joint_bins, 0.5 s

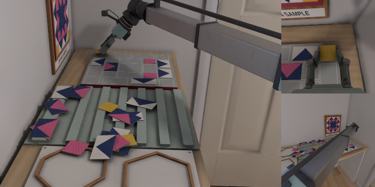R joints 18 90 293 286 35 -71 116, 1147 -236 46, 49 41 -77, 64 -77 0, 50. Torso joints 546. Base. Camera 141 730 510, 57 -70 -44, -76 -65 4

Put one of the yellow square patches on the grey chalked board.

128 126 128 128 129 130 130 160 128 128 128 128
